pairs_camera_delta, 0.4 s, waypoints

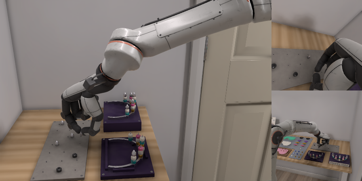R -152 122 769, -2 93 36, -84 -22 50, 0, tips 24 53 155, 26 79 157, 9 61 93, -14 58 83, -30 58 75. Base. Camera 440, 1 -93 -36

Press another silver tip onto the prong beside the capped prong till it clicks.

position x=+98 y=-6 z=-38 rotation rx=-0.3 ry=-11.1 rz=-4.9 thumb thumb_x=+1 thumb_y=+8 thumb_z=-3 index index_x=+1 index_y=-7 index_z=-4 middle middle_x=+0 middle_y=+3 middle_z=-4 ring ring_x=-1 ring_y=+2 ring_z=-3 little little_x=+0 little_y=+1 little_z=-2 | base forward=+0 left=+0 turn_left=+0.0
